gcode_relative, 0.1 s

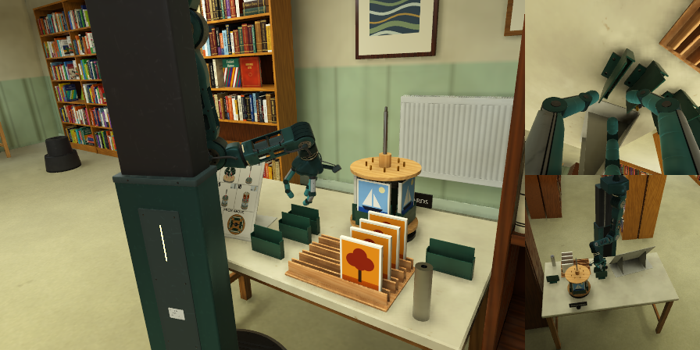R 254 -245 849, 9 25 -96, -94 34 0, 48, tips 0 -32 153, 28 16 153, -28 16 153. Base. Camera -884 -548 1333, 88 34 -32, 33 -94 -8

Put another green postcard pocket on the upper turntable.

G91 G1 X-1.0 Y-0.4 Z-10.4 A0.0 B0.0 C0.0 S47.6
